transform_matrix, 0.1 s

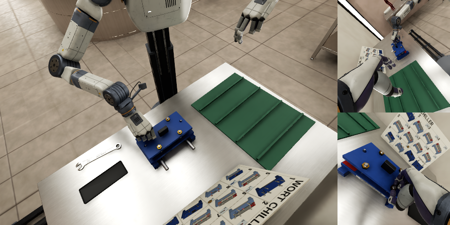R 509 -217 82, 0 0 -100, 91 43 0, 5, tips 17 32 106, 18 61 108, 7 44 74, -10 40 66, -21 39 60. L 388 243 347, 0 0 -100, -37 93 0, 70, tips 15 -5 125, 24 -89 125, 6 -89 125, -10 -40 66, -22 -40 59. Base. Camera 898 -171 745, -57 9 -82, 29 95 -10
right matrix: -0.425 0.905 -0.004 0.509 0.905 0.425 0.000 -0.217 0.002 -0.004 -1.000 0.082; gripper: 0.005; thumb: 0.017 0.032 0.106; index: 0.018 0.061 0.108; middle: 0.007 0.044 0.074; ring: -0.010 0.040 0.066; little: -0.021 0.039 0.060
left matrix: -0.929 -0.369 0.001 0.388 -0.369 0.929 -0.001 0.243 -0.001 -0.001 -1.000 0.347; gripper: 0.070; thumb: 0.015 -0.005 0.125; index: 0.024 -0.089 0.125; middle: 0.006 -0.089 0.125; ring: -0.010 -0.040 0.066; little: -0.022 -0.040 0.059
base: 0.000 0.000 0.000

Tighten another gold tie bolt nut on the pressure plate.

right matrix: 0.014 1.000 -0.004 0.508 1.000 -0.014 0.002 -0.217 0.002 -0.004 -1.000 0.082; gripper: 0.000; thumb: 0.019 0.047 0.097; index: 0.021 0.044 0.098; middle: 0.007 0.044 0.071; ring: -0.010 0.040 0.063; little: -0.020 0.039 0.057
left matrix: -0.929 -0.369 0.001 0.388 -0.369 0.929 0.000 0.243 -0.001 -0.001 -1.000 0.347; index: 0.024 -0.090 0.125; middle: 0.006 -0.090 0.125
